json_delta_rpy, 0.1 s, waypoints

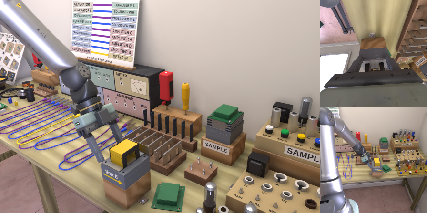R 438 -225 120, 0 -47 -88, 100 0 0, 68. Camera 22 -727 539, 72 56 -41, 61 -79 -3

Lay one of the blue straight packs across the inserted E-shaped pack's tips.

{"arm": {"position": {"x": 1.9, "y": 14.0, "z": 10.0}, "rotation": {"roll": -0.7, "pitch": 0.0, "yaw": 0.0}}}
